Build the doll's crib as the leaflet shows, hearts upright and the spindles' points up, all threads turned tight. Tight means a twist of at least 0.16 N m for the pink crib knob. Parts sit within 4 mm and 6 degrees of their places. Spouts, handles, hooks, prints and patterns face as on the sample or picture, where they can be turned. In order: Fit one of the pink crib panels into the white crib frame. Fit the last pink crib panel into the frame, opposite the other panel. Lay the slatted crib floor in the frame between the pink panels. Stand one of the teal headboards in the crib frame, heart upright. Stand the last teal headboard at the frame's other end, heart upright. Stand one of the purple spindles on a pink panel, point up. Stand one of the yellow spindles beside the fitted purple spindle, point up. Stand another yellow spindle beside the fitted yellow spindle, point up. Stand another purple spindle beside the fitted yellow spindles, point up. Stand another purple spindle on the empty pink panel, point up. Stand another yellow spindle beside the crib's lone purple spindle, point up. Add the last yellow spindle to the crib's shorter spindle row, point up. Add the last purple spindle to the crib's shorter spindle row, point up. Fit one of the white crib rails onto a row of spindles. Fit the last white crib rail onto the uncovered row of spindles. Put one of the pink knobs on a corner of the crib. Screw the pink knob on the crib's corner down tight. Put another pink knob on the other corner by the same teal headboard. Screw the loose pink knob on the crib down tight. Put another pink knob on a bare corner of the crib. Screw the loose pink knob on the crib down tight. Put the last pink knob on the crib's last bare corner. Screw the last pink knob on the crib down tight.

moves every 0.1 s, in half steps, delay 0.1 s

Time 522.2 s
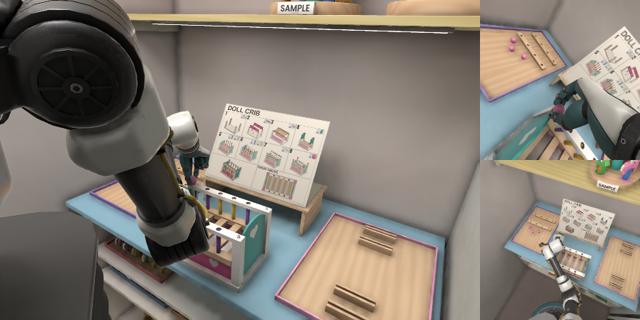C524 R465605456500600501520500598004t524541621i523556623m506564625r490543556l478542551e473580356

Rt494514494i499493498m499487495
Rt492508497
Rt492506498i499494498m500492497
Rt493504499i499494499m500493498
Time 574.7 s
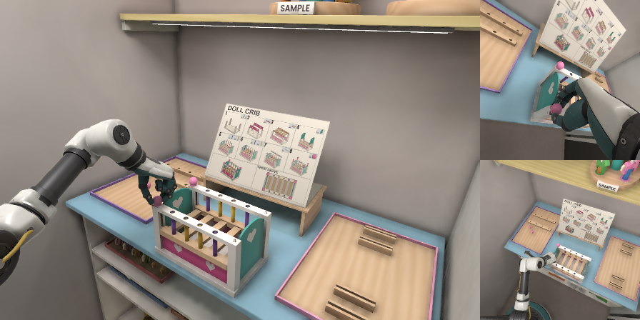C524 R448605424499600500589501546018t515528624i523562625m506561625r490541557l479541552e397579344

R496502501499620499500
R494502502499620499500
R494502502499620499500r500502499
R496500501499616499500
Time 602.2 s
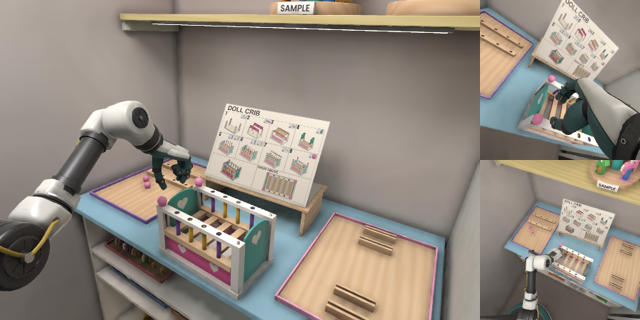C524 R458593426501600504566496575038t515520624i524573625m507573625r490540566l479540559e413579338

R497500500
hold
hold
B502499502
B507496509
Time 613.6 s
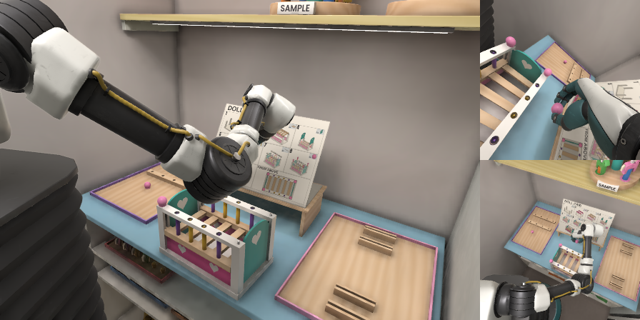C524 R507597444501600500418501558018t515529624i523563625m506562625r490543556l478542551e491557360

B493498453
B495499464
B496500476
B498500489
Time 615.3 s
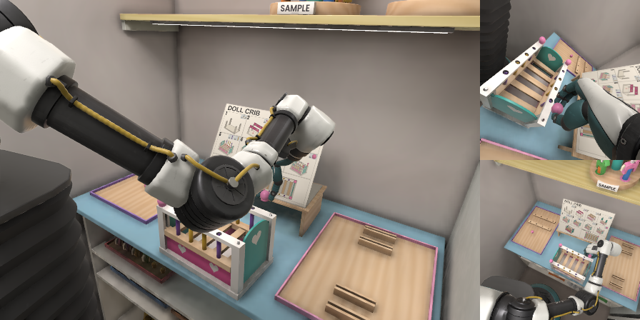C524 R521597418501600500416501555018t515529624i523563625m506562625r490543556l478542551e491556349

R513520482499474502500
R508524488500484500500
R504524493500490500500
R502518494
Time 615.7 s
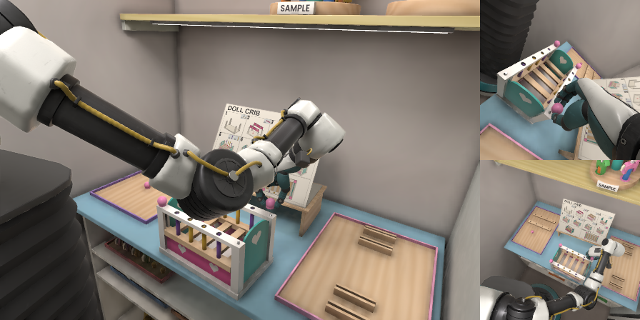C524 R523601415500600500410500543018t515529624i523563625m506562625r490543556l478542551e490556354

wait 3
R497500500
hold
hold
R500506500
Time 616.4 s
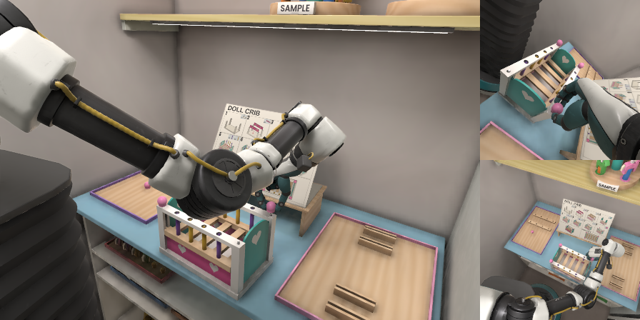C524 R523602415500600500409500542018t515529624i523563625m506562625r490543556l478542551e490556354

R500512500
R499514502
R497512500
R497510500
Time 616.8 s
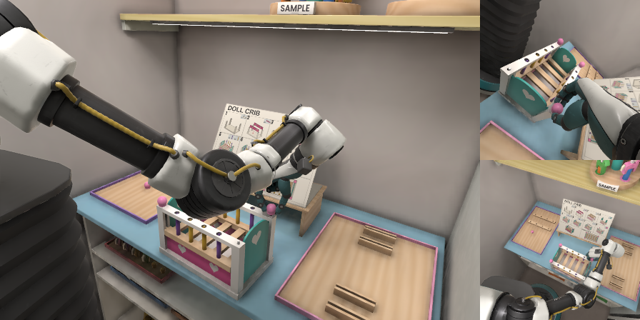C524 R524604415500600500409500542018t515529624i523563625m506562625r490543556l478542551e489557355

R498510499
hold
hold
R498502499500540500500
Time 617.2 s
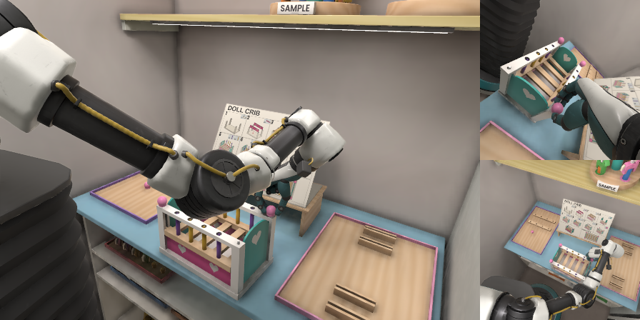C524 R523605415500600500409500542018t515530624i523563625m506562625r490543556l478542551e489557355

R498502499500582500500
R500502497501606498500t499515496m500491497
R500502497500608500500
R498502499500598500500
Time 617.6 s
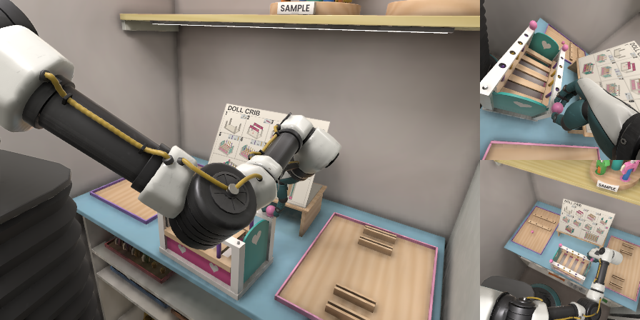C524 R524605415500600499449501586018t515530624i523564625m506563626r490543556l478542551e491554332

R497504500500590500500
R497504500501584498500
R497502500503584500500
R497502500503582500500
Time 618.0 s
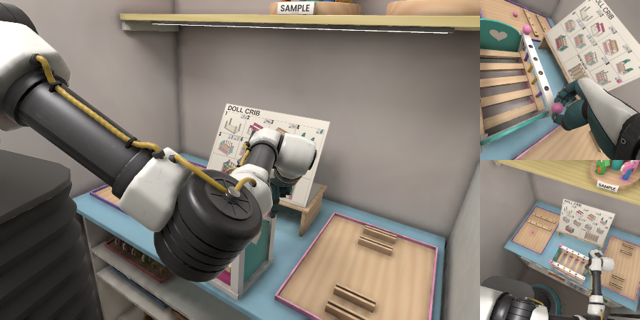C524 R523605415500600500504500600018t515530624i523564625m506563626r490543556l478542551e491550319

R497504500500588500500
R497504500500596500500
R499502502498604499500
R499502502498608499500
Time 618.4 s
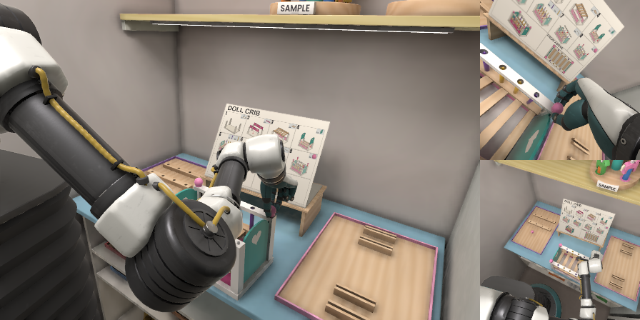C524 R523605415500600500562500578018t514530624i523563625m506563626r490543556l478542551e480564320

R499502502498610499500
R499502502498612499500
R499502502498612499500
R499502502498612499500
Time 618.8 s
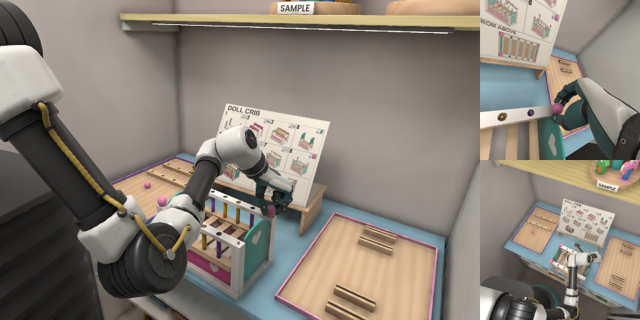C524 R523605415500600501599500516018t514529625i523563625m506562625r490543556l478542551e463580342

R499502502498610499500t501516495
R499502502497610500500
R497502500499592502500
R497502500500552500500
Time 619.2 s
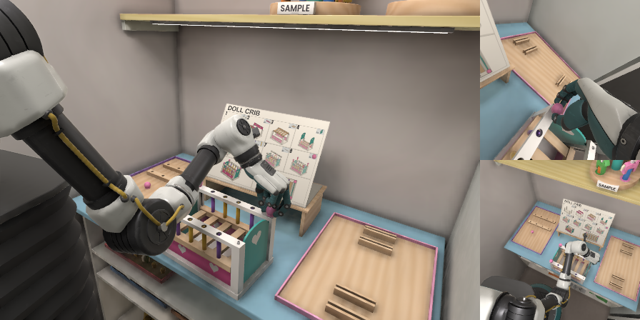C524 R523605415500600500585500448018t514529624i523563625m506562625r490543556l478542551e458579364

R497502500498518499500
hold
hold
Rt503516496
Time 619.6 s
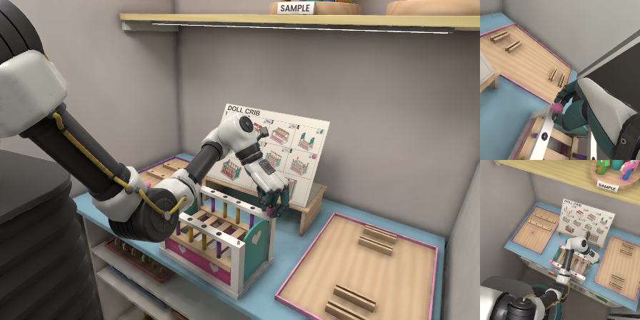C524 R523605415501600500581499441018t514529624i523563625m506562625r490543556l478542551e458579366

hold
R497500500
R499496502
R499492502
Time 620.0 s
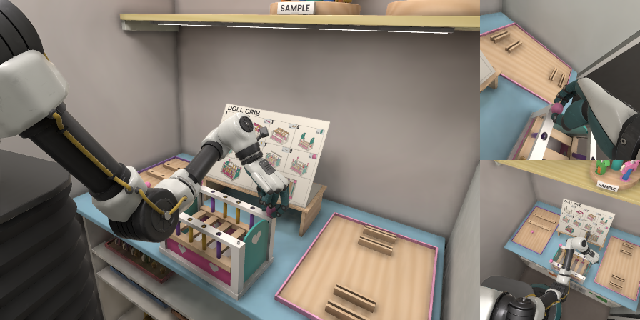C524 R523605415500600500581499441018t515530625i523563625m506562626r490543556l478542551e458579366

hold
hold
R499494502500498500500t501513496i499495498m500492496
R499496502500494500500t500505499i500498500m500497499
R498498499500488500500t500499500i500501500m500501500
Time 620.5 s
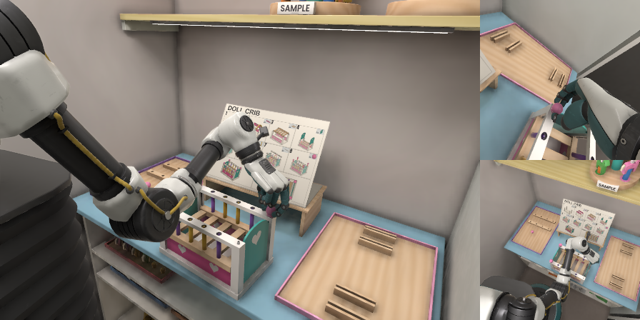C524 R523605415500600500581500442019t515529625i523564625m506563626r490543556l478542551e458579366

R498500499501478498500t500497500i500503500m500503500
R498500499500446500500t500495500i500505500m500505500
R498502499500410500500t500495499i500506500m500507499r500499504l500499501
R498504496500388500500t500497499i500502500m500505499l501498505
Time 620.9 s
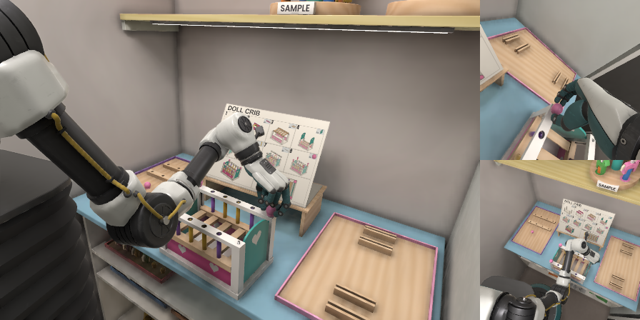C524 R523604416500600500593500464027t515525625i524567625m506567626r490543556l478542551e459581357

R497502497500382500500m500502499r500498507l500499504
R497502500500382500500t500501500i500499500l500499503
R497502500502380501500m500499500r500499504l500500502
R497502500502380501500
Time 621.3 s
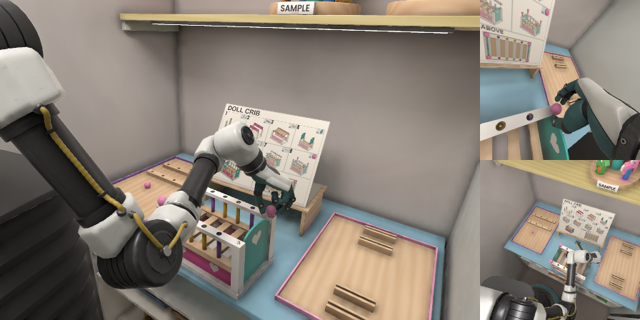C524 R524605415501600499591500541031t515524624i524569625m506570625r490541563l478540555e470575331

R496502499502384501500r500500502l500500502
R497502500502396501500
R497502500502408501500l500500502
R500500500500418503500r500500501
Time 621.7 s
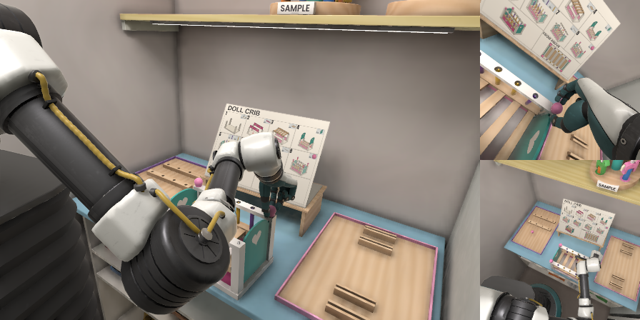C524 R523605415501600499539500592030t515524624i524569625m506569625r490541565l478540557e487555317

R500502500500420503500
R502500501500422503500l501500501
R500502500500420500500
R500500500500414500500
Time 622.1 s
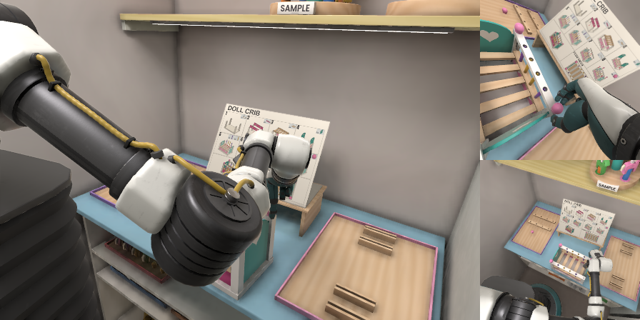C524 R523605415500600499487501599030t515524624i524569625m506569625r490540566l478540559e492551323

R497500500500408500500l500499501
R497500503502400501500
R497502503500390500500
R496502502500410500500
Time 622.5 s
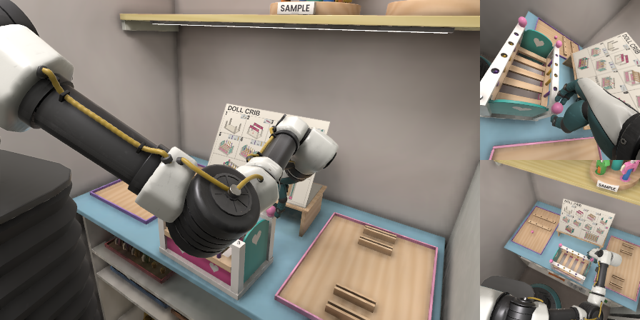C524 R524605415500600500431500572030t515524624i524569625m506569625r490540566l479539560e491557344

R494500500499450502500
hold
hold
hold
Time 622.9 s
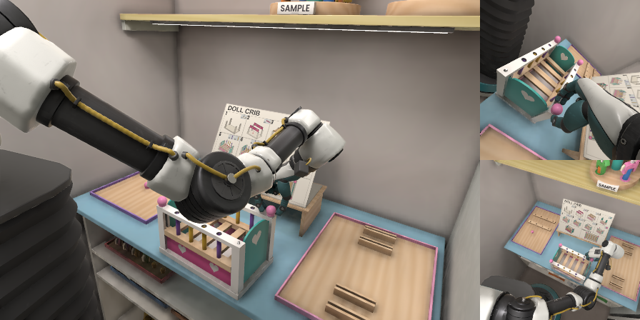C524 R523605415499600500412499547030t515524624i524569625m506569625r490540566l479539560e490557353

R499500502500502497500t500504500i500496500m500495500
R499500502500504497500
R497502500500506500500t500504500i500496500m500495500
R497502500500508500500t500504500i500496500m500495500
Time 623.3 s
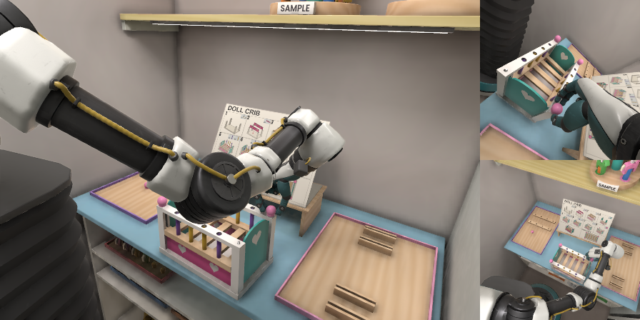C524 R523605415500600500412500548023t515527624i524565625m506565625r490540566l479539560e490557352

R497502500500512500500t500499500i500496500m500495500
R498502499500520500500i500496500m501500500
R500502497500554500500t501504499i500499500m500499499l500500499
R503502497498590499500t501511498i499498499m500497498r500500498l500501498
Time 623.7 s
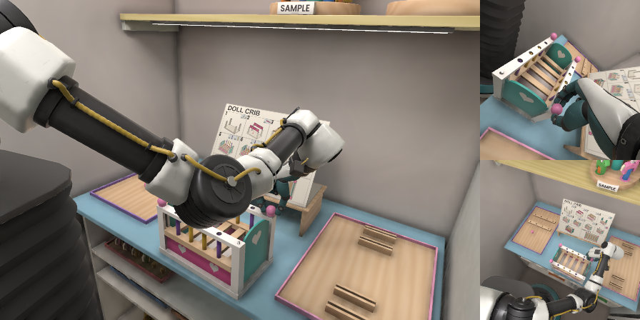C524 R523605415500600500418500558022t515526624i524562626m506564626r490540566l479539560e490557345

R500502497500602500500t501514496i499495498m499493497r500500497l501500497
R498502499501598498500t501511497i499493497l501501497
R497502500501590498500r500500497
R497500500501586498500m500492497r500500497l501501498
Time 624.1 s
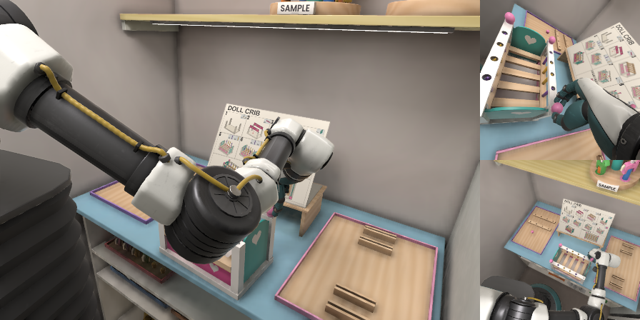C524 R524605415500600499469501595019t515531624i524564625m506564625r490540563l479539557e492551324

R497500500503582500500l500500498
R497500500503582500500r500500497l500500498
R497500500501586498500
R499500502500588500500r500500497l500501498
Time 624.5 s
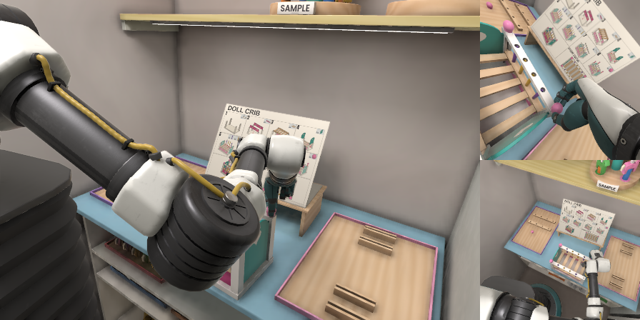C524 R523605415500600500524500597019t515530624i524564625m506564625r490540560l479540554e487554317

R499500502500596500500
R500500500500606500500
R500500500500616497500r500501498l500501498
R500500500498620499500
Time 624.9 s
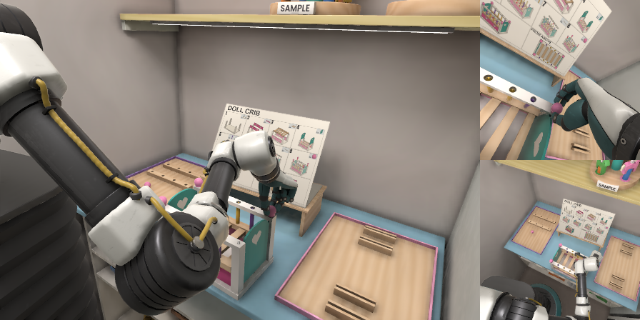C524 R523605415499600501579500561019t516530624i524563625m506563625r490540558l479541553e472573329

R497500500498618499500
R497500500498618499500t499511497i498494499m500495498r499501499
R497500500497618497500
R499500502497616500500
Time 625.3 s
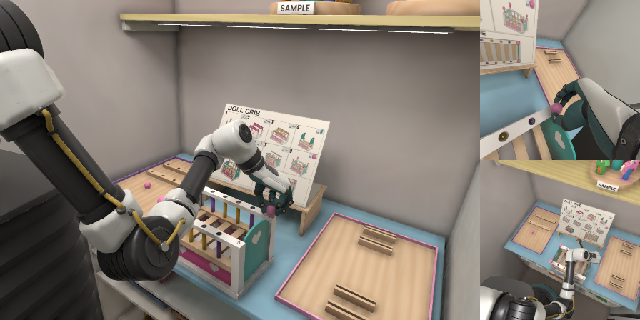C524 R523605415499600501599501486019t516530624i524563625m506563625r490542556l478542551e459581355

R497500500498586499500
R498500499498542499500
hold
hold
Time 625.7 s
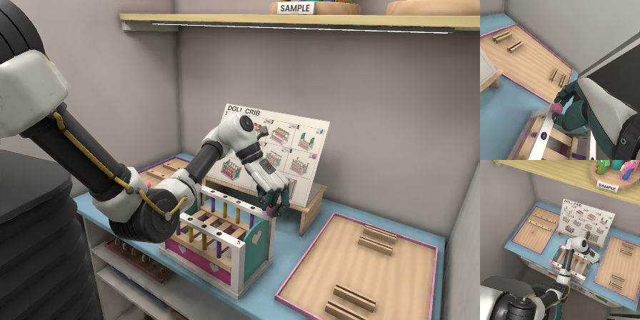C524 R523605415500600500581500441019t514530624i523563625m506563625r490542556l478542551e458579366

R498500499500498500500t500510498r500501500
R498500499500494500500t500504499i500498499m500497499
R498500499500488500500t500499500i500501500m500501500r500499500
R498502499500478500500t500498500i500503500m500503500r500499500
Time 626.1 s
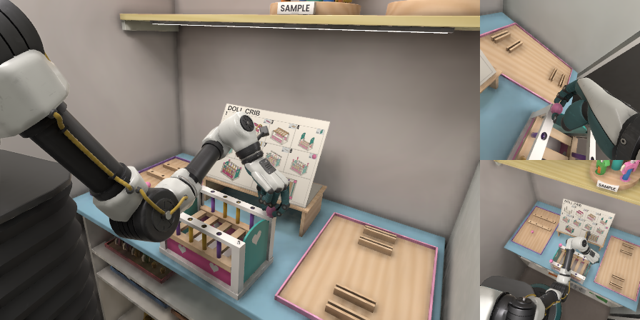C524 R523605415500600500582500443020t514529624i524563625m506563625r490542556l478542551e458579365

R498502499500444500500t500496500i500504500m500505500
R498502499500410500500
R497502497500388500500
R498500499501382498500i500502500r500500502l500499501
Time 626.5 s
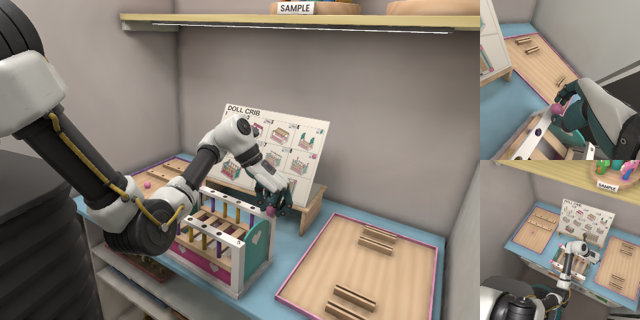C524 R523605415500600500598500482028t514525624i524567625m506568625r490541556l478542551e460581351

R497500500501380498500m500501500r500499504l500499504
R497500500501380498500r500499503l500499503
R496500502502378501500r500499506l501499505
R496500502502382501500l500500503
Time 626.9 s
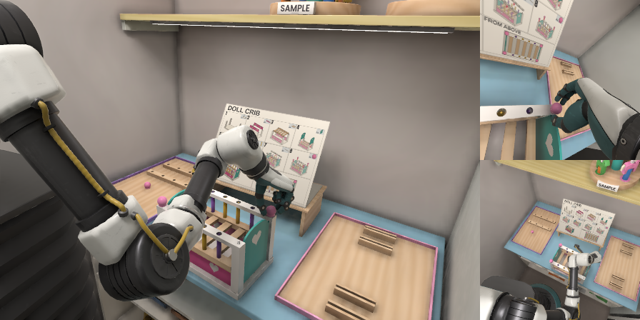C524 R524605415501600499581500558029t514525624i524569625m506569625r490540560l478540554e475570325

R496498502502396501500r500500504l500500503
R499500502502408501500r500500502l500500502
R499500502502416501500r500500502
R502500501502418501500r500500502
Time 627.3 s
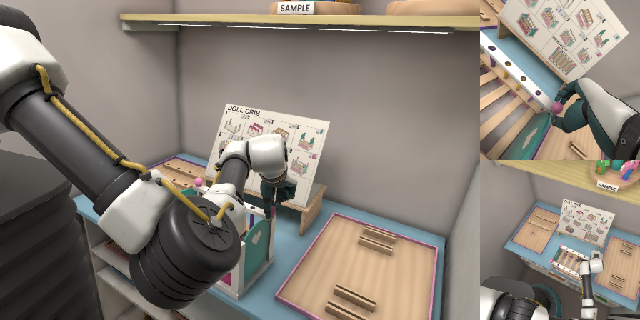C524 R523605415501600499526501596030t514525624i524569625m506569625r490540564l478540558e489552317

R502498501502420501500l501500501
R499500502500420503500
R497500503500416500500
R497500503500408500500l500499501
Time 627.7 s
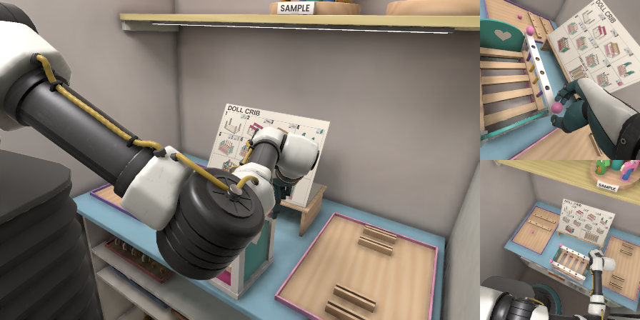C524 R523605415500600499473501596030t514525624i524569625m506569625r490540566l479540559e492552326

R499500502500398500500
R499500502500390500500
R496500502500410500500
R493500502499450502500
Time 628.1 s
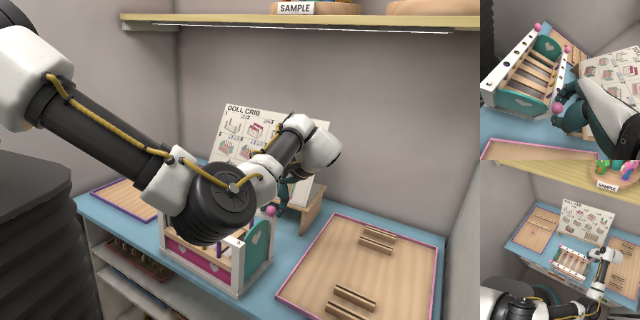C524 R524605415500600501418500558030t514525624i524569625m506569625r490540566l478539560e490557350

hold
hold
hold
R500500500501502498500t501504500i500495500m500495500
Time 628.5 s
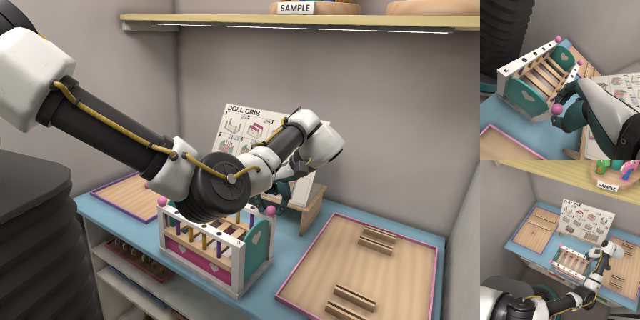C524 R523605415500600500412500547030t514525624i524569625m506569625r490540566l478539560e489557353

R499500502501504498500
R498500499500506500500t500504500m500495500
R498502499500508500500t500501500i500495500m500495500
R498502499500512500500t500499500i500495500m500495500
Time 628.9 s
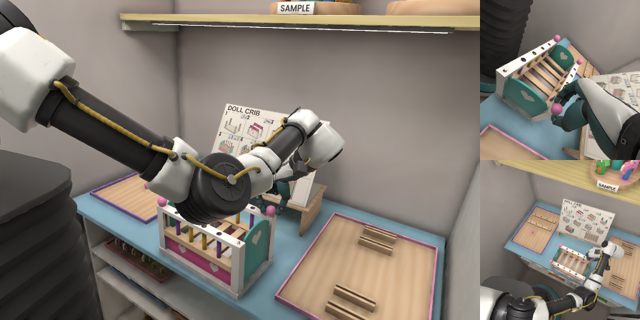C524 R523605415500600500413500549022t515527624i524564625m506565625r490540566l478539560e490557351

R498502499498520499500i500497500m500500499
R501502498498554499500t501505499i499499499m500498498r500500499l500500499
R501504498498590499500t501511498i499497499m500496498r500500497l501500498
R500502497500602500500t501514497i499495498m500493498l501500497
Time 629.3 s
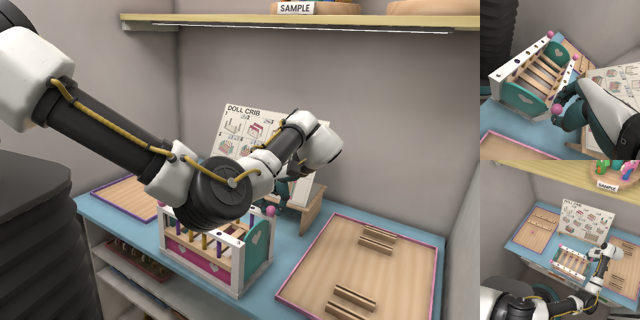C524 R523605415500600499428501569021t515528624i524563626m506564625r490540566l478539559e491556339

R497500497503596500500t501511498i499493498r500500497
R498502499501590498500i499492497m499492497r500500497l501501497
R498502499500586500500r500500497
R497502500500582500500t501509497r500500497l501500498
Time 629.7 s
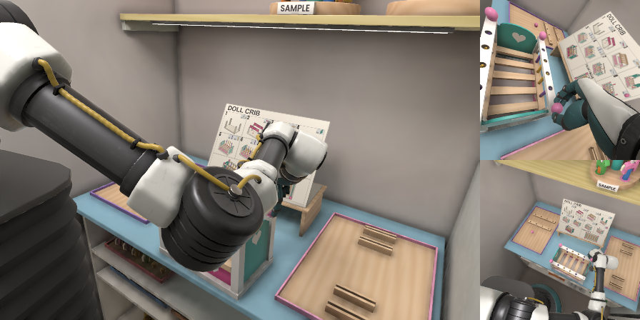C524 R523605415500600499483501599019t515530624i524563625m506564625r490540562l479540556e492550321

R497502500503582500500r500500497l500500498
R497502500501586498500
R498502499501588498500i498493498r500501497l500500498
R500500500500598500500
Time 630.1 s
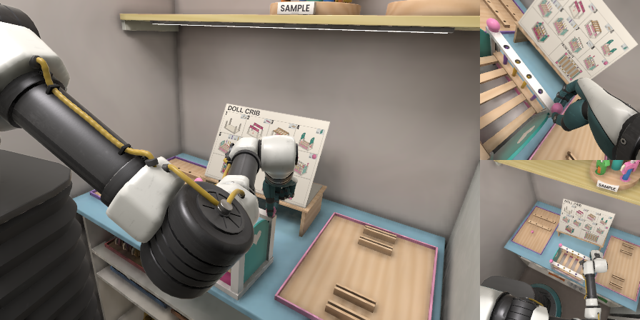C524 R523605415500600500538500593018t515530624i524563625m506564625r490540559l479540553e485558318

R500500500498608499500l500501498
R500502500498616499500
R498502499498618499500t499509498i499494499m500495498r499501499
R498500499498618499500t499510497i499494498m500494498l500501499
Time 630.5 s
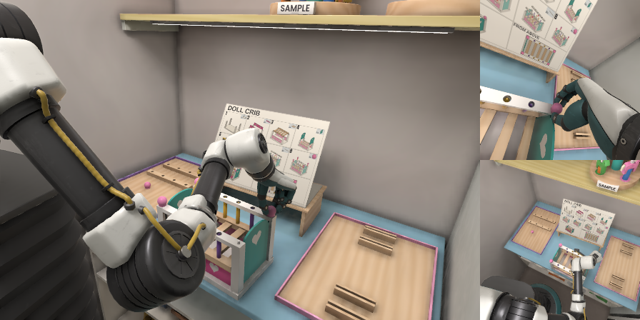C524 R523605415499600501590501544019t516529624i523563625m506563625r490541557l479541551e467577335

R498500499498618499500t499509498m500495498r500502499
R497500500497618497500
R497500500497616497500t499507498i500496499m500496498r500502499
R497500500498586499500
